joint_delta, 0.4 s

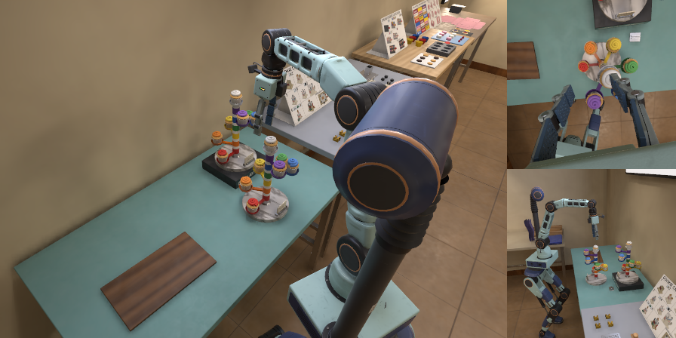R joints 0 17 0 75 2 84 -30, 537 10 421, 7 4 -100, 50 -86 0, 66. Torso joints 326. Base. Camera -244 498 996, 66 -39 -64, -48 -88 4

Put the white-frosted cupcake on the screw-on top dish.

R471502512476497517541500 B500500500
